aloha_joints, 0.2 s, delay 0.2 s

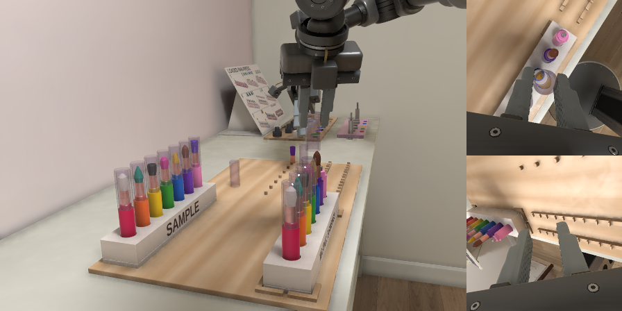R joints 92 72 -112 104 -45 30 -40, 448 -360 136, 3 66 -75, -21 -73 -65, 28. L joints 103 13 -103 121 -53 -6 118, 418 -26 211, 7 -42 -91, -98 -18 0, 23. Torso joints 781. Base. Camera 424 650 315, 18 -95 -24, -98 -18 -4
[1.806, 0.229, -1.794, 2.120, -0.921, -0.100, 2.063, 0.21, 1.614, 1.254, -1.958, 1.817, -0.788, 0.518, -0.691, 0.25, 0.781, 0.000, 0.000, 0.000]

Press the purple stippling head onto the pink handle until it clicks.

[1.806, 0.229, -1.794, 2.120, -0.920, -0.100, 2.063, 0.18, 1.622, 1.205, -1.966, 1.629, -0.952, 0.590, -0.552, 0.25, 0.781, 0.000, 0.000, 0.000]
